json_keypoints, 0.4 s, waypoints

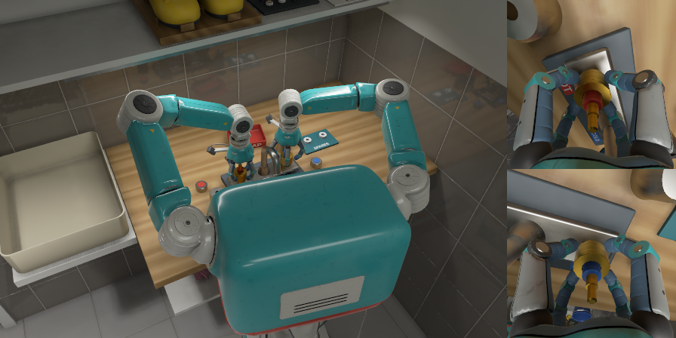R 438 -93 890, 1 -1 -100, -29 -96 0, 47, tips 0 -30 123, 30 0 123, 0 30 123, -30 0 123. L 399 70 890, -1 -1 -100, 78 62 -1, 44, tips 0 30 122, 28 0 123, 0 -28 123, -29 0 123. Base. Camera -542 255 1857, 69 -17 -70, -24 -97 0
{"right": {"points": [437.0, -92.5, 1010.3, 447.2, -61.3, 890.2, 428.1, -125.0, 890.5], "thumb": [0.0, -30.0, 123.1], "index": [29.7, 0.0, 123.2], "middle": [0.0, 29.9, 122.8], "ring": [-29.7, 0.0, 122.7]}, "left": {"points": [399.4, 71.0, 1010.4, 423.8, 90.2, 890.1, 373.6, 50.5, 890.6], "thumb": [0.0, 29.6, 122.0], "index": [28.0, 0.0, 122.8], "middle": [0.0, -27.9, 123.0], "ring": [-29.4, 0.0, 122.5]}, "base": [0.0, 0.0, 0.000]}

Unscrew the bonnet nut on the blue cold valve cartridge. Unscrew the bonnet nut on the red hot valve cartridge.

{"right": {"points": [437.3, -92.5, 1010.7, 469.1, -82.5, 890.6, 405.7, -103.8, 890.7], "thumb": [0.0, -30.4, 123.1], "index": [29.3, 0.0, 122.6], "middle": [0.0, 30.1, 122.5], "ring": [-30.6, 0.0, 122.7]}, "left": {"points": [399.8, 71.9, 1009.9, 430.5, 63.8, 889.8, 368.3, 79.1, 889.9], "thumb": [0.0, 28.6, 123.0], "index": [29.3, 0.0, 122.8], "middle": [0.0, -29.9, 123.0], "ring": [-29.5, 0.0, 122.5]}, "base": [-0.6, 0.0, 0.000]}
